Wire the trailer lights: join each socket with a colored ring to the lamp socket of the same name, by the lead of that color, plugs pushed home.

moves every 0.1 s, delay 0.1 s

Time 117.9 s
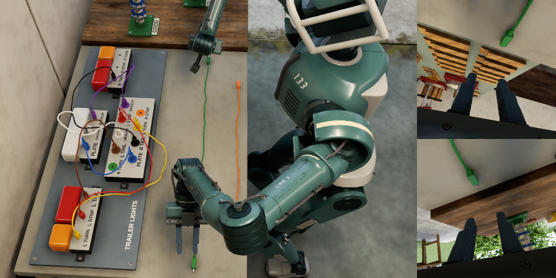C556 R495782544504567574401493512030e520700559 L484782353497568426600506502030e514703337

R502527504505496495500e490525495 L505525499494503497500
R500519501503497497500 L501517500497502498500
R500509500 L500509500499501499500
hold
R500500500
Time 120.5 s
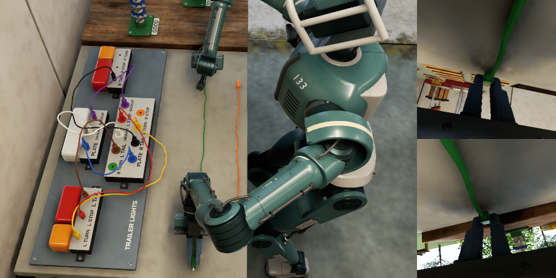C556 R496799547502562579400498505012e515715557 L487798352496562422600501496012e508715342

R487463500489510510500 L494468504514495504500
R484462501489510511500 L492467505516494505500
R481463501488510511500 L490467505516494505500
R480464501488511511500 L490468505516494505500e525485483
R476469501488511511500 L488472508516494505500e521489486
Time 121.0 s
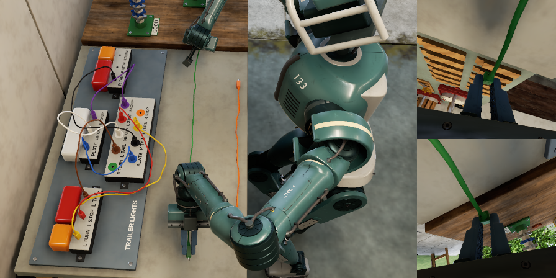C556 R489781547502576564404483523012e527705567 L483782354497579439599509506012e521706330

R471474500488511512500 L486477511516494505500
R466480500488510512500 L483483514516494505500
R463483499488510511500 L482488517516494505500
R461485499487510511500 L481491519517494505500
R461485499487511512500e496495496 L481492519517494505500
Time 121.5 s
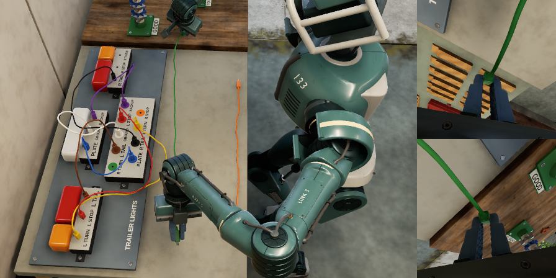C556 R474768547497589546416473546012e532702569 L476770361494593464597514520012e528702326

R462485500488511512500 L481492519517494505500
R462484499488510512500 L480491519516494506500
R462486499488510511500 L480491519516494506500
R463488499488511512500 L480491519516494505500
R466494498488511512500 L479492522516495505500
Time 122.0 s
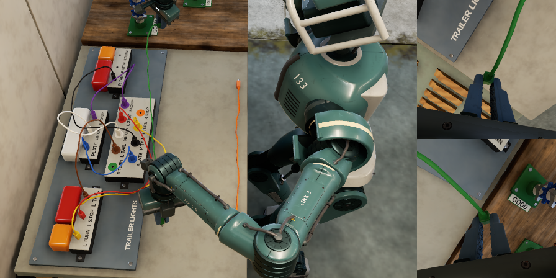C556 R453761546485595527433471568012e528701566 L466766371487599492593514535012e529703325

R469498497488510512500 L478494525516495505500e495500503
R471502496488510511500 L476498532516494505500e489501507
R471503495488511511500 L473502537516494505500e484501511
R471504495487511512500 L470505543515495506500
R472504496487511512500 L469507545515494506500
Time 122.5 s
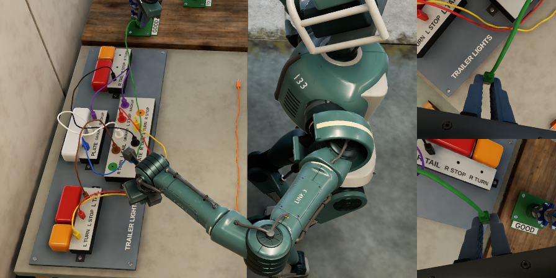C556 R437760544470595510453476585012e525704564 L454764385479596519587510548012e524704328

R472504497488510512500 L469507546515494505500
R472505497488510511500e494506496 L470507545515495505500
R475509497489510510500 L470508543515495505500
R480516497490509509500 L471510541513495505500
R486527498492507508500 L475516534509497503500e481512522
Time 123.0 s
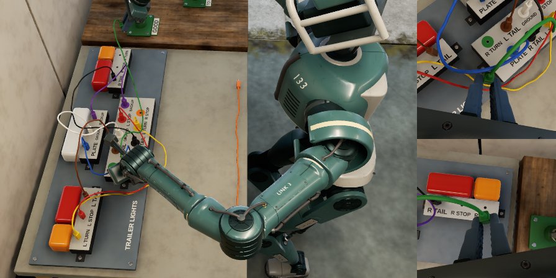C556 R423763542452588498474489596012e522708563 L438767409468585541582503558012e512709338

R490535499493506507500 L478523527506498502500
R494539501495505506500 L481528520
R495536500495504505500e499515499 L484528516
R497529500496503503500 L489522511500500501500
R498519500498502502500 L493514507
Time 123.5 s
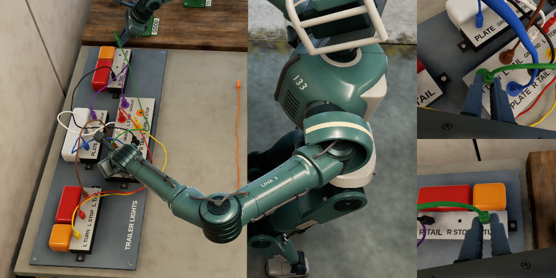C556 R418781541442581493485498599012e521718562 L426778422464580548579499561012e503717349

R500510500 L497507503
L499502501
hold
hold
hold
